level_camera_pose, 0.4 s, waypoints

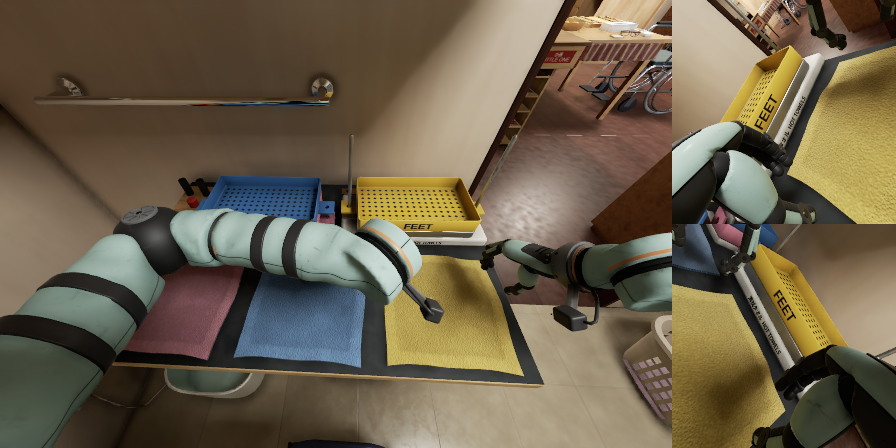R 285 399 221, 2 100 5, -35 -4 93, 39, tips 12 14 104, 18 65 105, 4 65 105. L 94 399 234, -2 100 5, -48 4 -88, 40, tips 13 -13 105, 18 -66 105, 3 -65 106. Base. Head 3 32. Camera 470, -1 75 66, 100 2 0
R571600305502600505465496593039t500500500i500500500m500500500 L524600308498600505452504412040t500500500i500500500m500500500 B500500500 E500500

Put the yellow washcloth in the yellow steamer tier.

R571608298500600500493500600039 L527608301500600500478500403040 E500499
